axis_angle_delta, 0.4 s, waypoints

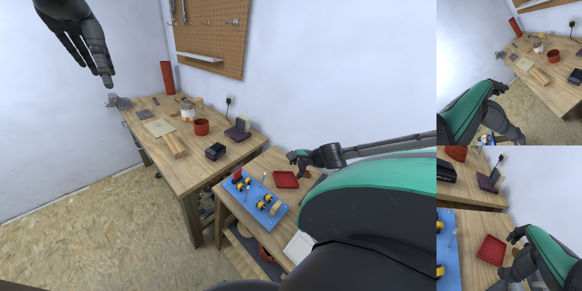R 278 -543 159, 3 -8 -100, 80 -59 8, 59, tips 15 10 124, 24 84 125, 7 84 125, -10 40 66, -22 39 59. L 497 -7 544, 0 0 -100, -100 0 0, 96, tips 15 12 123, 21 -106 124, 4 -106 125, -13 -107 122, -28 -104 102. Base. Head -30 38. Camera 79 -43 624, 67 -39 -62, -50 -87 0

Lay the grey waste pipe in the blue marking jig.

right position: -10.7 -7.6 -0.7; rotation: 0.27 -0.11 -0.96 25.6; gripper: 5.9; thumb: 0.0 0.0 0.0; index: 0.0 0.0 0.0; middle: 0.0 0.0 0.0; ring: 0.0 0.0 0.0; little: 0.0 0.0 0.0
head: -0.1 0.0
